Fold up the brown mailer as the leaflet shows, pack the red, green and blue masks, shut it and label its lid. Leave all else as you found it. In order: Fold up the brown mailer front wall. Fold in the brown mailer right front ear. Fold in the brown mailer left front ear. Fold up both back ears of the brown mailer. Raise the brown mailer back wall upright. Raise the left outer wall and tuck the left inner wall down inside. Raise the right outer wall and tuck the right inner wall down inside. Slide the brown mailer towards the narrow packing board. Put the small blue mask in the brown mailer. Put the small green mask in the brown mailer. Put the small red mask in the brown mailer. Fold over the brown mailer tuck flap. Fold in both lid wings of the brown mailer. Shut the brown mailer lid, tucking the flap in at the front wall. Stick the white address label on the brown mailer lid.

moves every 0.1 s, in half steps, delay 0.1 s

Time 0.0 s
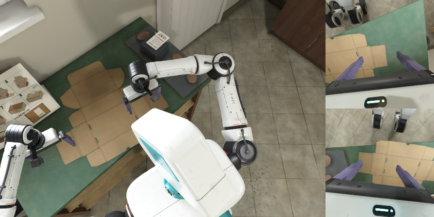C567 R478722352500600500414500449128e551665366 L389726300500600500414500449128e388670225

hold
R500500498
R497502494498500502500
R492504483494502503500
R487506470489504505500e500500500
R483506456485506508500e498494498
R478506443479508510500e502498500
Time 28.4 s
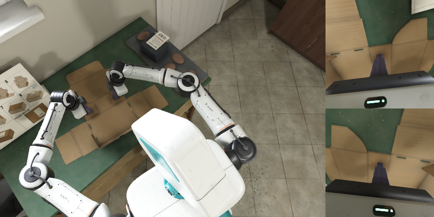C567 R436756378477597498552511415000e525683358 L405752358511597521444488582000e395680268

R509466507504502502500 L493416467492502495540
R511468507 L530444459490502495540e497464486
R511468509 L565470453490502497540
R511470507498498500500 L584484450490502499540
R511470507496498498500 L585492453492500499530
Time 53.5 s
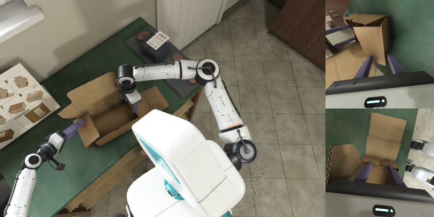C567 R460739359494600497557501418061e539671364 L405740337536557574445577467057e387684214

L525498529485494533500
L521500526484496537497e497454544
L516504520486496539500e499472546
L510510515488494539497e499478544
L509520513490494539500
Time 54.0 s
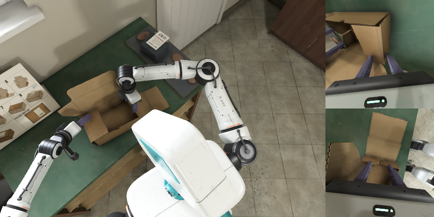C567 R461739359494600498557502418060e539670364 L408739341508574567425549455051e387674225

L507532511490496541496
L504548502488496541500
L502564502488494541500
L500584502488494541500
L498602504488496537500
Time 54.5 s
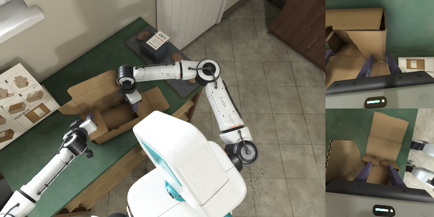C567 R461739359494600499557502418061e539671364 L409737342475569568415518450047e387670236

R495510508498500498500 L493508509497502490500
L487436509
R498510502 L494460497503500492500
L498502500
hold
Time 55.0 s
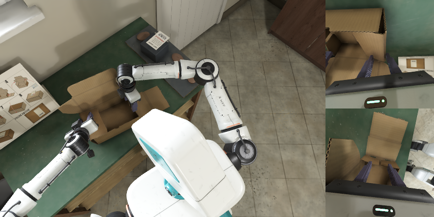C567 R460739360495600498557501418060e539670363 L408738343479571567416521450047e387671234

R500514500 L498500502
R500522500
R500530500
R500536502
R500540502 L502504504498502498500
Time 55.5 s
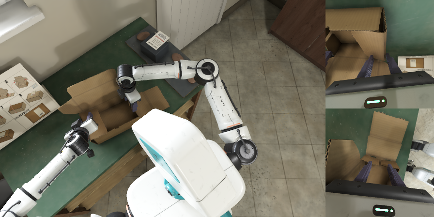C567 R460739360494600498557502418059e539671363 L408738343478571567416521450047e387671235

L505506511495504493500
L508506515493506489500
R502540502 L512506517495506487500e503490510
L510506517497506490500e503490510
L507510513496504496500
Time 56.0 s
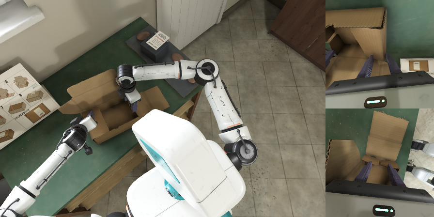C567 R460739360494600498557502418059e539671364 L410738345486576564416525452047e388669237

L503516508498502502500
L503520508498502504500
L503524506497502506500
L503528506497500506500
L504526504498500502500
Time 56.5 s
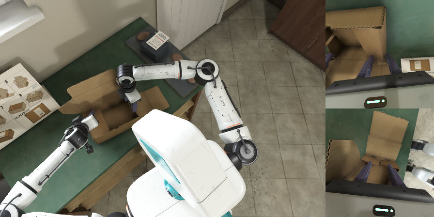C567 R460739360494600498557501418060e539671364 L409741346481576563414518452047e388668241

hold
L506514505498502498500
hold
L504510504
L502516504500500500500
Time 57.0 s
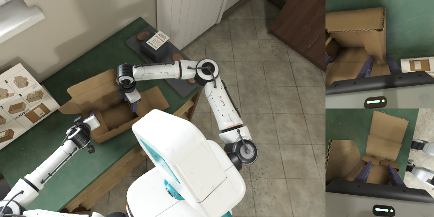C567 R460739360494600497557501418060e539671364 L410742346481576562414517452047e388669242

L502524504501500506500
L500530504501500512500
L499534506501500512500
R502540502 L496534504501500512500
L496534504501500512500
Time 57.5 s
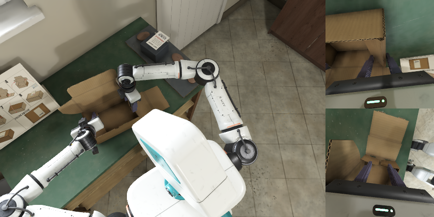C567 R460739360494600497557501418060e539671364 L409747347472572563413508452047e389672246

L494534503499500512500e505508527
L494528503497500510500
hold
hold
hold
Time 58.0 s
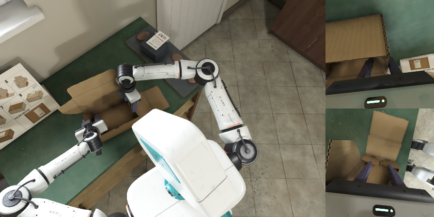C567 R460739360494600497557501418060e539671364 L409752347467570563412502452047e389673251

R498502502500500500500 L498504502
hold
L500500502
R500508500
hold
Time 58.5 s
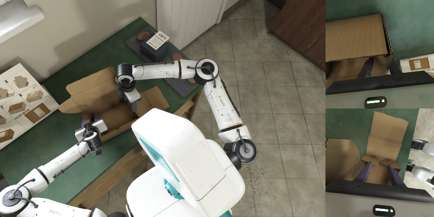C567 R460739360494600497557501418060e539671363 L409752347467571563412502452047e389673251

L500504500
L498512498498500502500
L496516498498500504493
L494512497
L492506495500500502487
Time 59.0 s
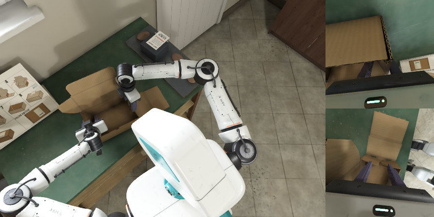C567 R460739361494600497557501418060e539671364 L408754347466571562412500452040e389674251

L488502495
L490502495500500500493
L488500495500500500494
L490500495
hold
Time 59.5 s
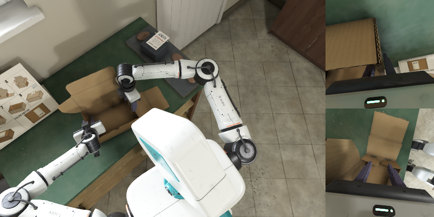C567 R460739361494600498557501418060e539671364 L405754345466570562412500452028e389674248

hold
L500500500500500500472
hold
hold
hold
hold
